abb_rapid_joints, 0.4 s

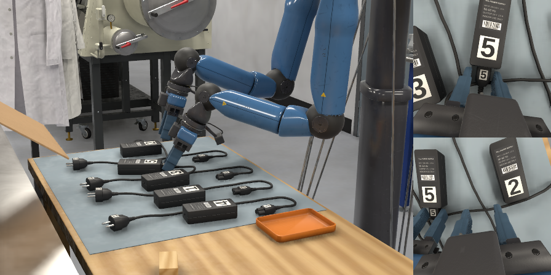R joints -25 9 105 -3 -96 13, 507 -32 932, 30 9 -95, 19 -98 -3, 41. L joints -23 -5 107 -11 -75 22, 488 89 875, 49 0 -87, -1 -100 -1, 37. Torso joints 738. Base. Camera 364 1771 1445, 1 -96 -28, -100 -1 0
T_ROB_R: MoveAbsJ [-24.6,8.7,105.3,-2.7,-96.1,13.2], vmax, fine, tool0;
T_ROB_R: g_MoveTo 40.5;
T_ROB_L: MoveAbsJ [-23.0,-5.0,107.3,-11.4,-74.9,22.3], vmax, fine, tool0;
T_ROB_L: g_MoveTo 36.7;
Set_torso [738.3];
Set_base [0.0,0.0,0.0];

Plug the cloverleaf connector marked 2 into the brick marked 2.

T_ROB_R: MoveAbsJ [-31.8,-9.1,122.1,-4.2,-85.9,9.9], vmax, fine, tool0;
T_ROB_L: MoveAbsJ [-24.1,-1.2,113.8,-11.3,-88.2,23.6], vmax, fine, tool0;
T_ROB_L: g_MoveTo 67.7;
Set_base [-0.2,0.0,0.0];
